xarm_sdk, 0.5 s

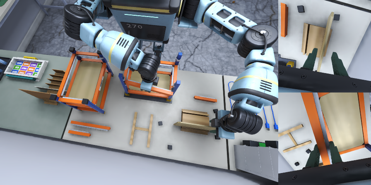R 462 90 208, 0 1 -100, -99 11 0, 25. L 603 433 178, 0 0 -100, 100 2 0, 38. Base. Camera 717 119 834, -33 -11 -94, -19 98 -5
right.set_servo_cartesian([461.8, 90.1, 208.1, -179.9, 0.6, -96.3])
right.set_gripper_position(194)
left.set_servo_cartesian([602.7, 432.6, 178.2, 180.0, -0.3, 91.3])
left.set_gripper_position(296)
base.move(0.0, 0.0, 0.0)

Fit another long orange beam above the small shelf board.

right.set_servo_cartesian([446.5, 86.0, 208.8, -180.0, 0.6, -89.7])
right.set_gripper_position(2)
left.set_servo_cartesian([601.9, 404.0, 140.4, 180.0, -0.3, 91.5])
left.set_gripper_position(234)
base.move(-0.2, -0.2, 0.0)
